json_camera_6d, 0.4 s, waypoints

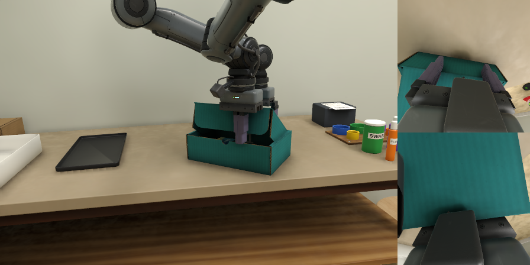R 107 14 771, 4 96 27, 84 12 -53, 0. L 174 -15 930, 4 96 28, 84 12 -53, 94. Base. Camera 317, -4 -96 -28
{"right": {"position": [0.107, 0.014, 0.771], "rotation": [0.543, -0.250, 0.802, 0.839, 0.117, -0.532], "gripper": 0.000}, "left": {"position": [0.174, -0.015, 0.930], "rotation": [0.539, -0.258, 0.802, 0.841, 0.119, -0.527], "gripper": 0.094}, "base": [0.000, 0.000, 0.000]}

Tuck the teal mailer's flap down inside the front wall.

{"right": {"position": [0.106, 0.018, 0.772], "rotation": [0.542, -0.251, 0.802, 0.839, 0.117, -0.531], "gripper": 0.000}, "left": {"position": [0.172, -0.033, 0.929], "rotation": [0.539, -0.257, 0.802, 0.841, 0.119, -0.527], "gripper": 0.054}, "base": [0.000, 0.000, 0.000]}
